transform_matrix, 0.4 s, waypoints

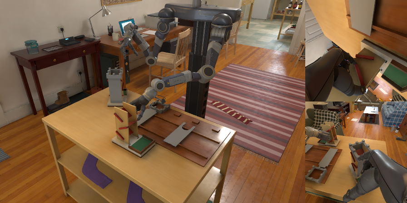R 339 -333 302, 5 57 -82, 100 -9 0, 72, tips 15 -12 123, 16 106 123, 6 44 74, -10 40 66, -22 39 60. L 737 42 122, 85 29 -43, -5 87 49, 42, tips 13 -5 124, 15 -78 125, 6 -45 63, -10 -43 56, -22 -42 51. Base. Camera 1499 760 839, -69 -53 -50, -61 79 0
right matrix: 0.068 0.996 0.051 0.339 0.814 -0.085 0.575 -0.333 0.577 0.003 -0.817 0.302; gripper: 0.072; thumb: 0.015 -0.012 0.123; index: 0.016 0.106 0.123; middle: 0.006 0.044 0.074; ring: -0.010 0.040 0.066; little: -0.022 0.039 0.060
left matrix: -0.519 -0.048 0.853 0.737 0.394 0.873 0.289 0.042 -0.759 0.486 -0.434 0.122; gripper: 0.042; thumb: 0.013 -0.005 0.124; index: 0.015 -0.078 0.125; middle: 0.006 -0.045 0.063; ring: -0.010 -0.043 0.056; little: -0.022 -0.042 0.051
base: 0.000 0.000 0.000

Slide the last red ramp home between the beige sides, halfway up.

right matrix: 0.068 0.996 0.052 0.339 0.813 -0.085 0.575 -0.333 0.578 0.003 -0.816 0.302; thumb: 0.015 -0.012 0.122; ring: -0.010 0.041 0.065
left matrix: -0.519 -0.035 0.854 0.737 0.404 0.871 0.281 0.041 -0.753 0.490 -0.438 0.122; gripper: 0.044; thumb: 0.013 -0.003 0.124; index: 0.015 -0.081 0.126; ring: -0.011 -0.043 0.056
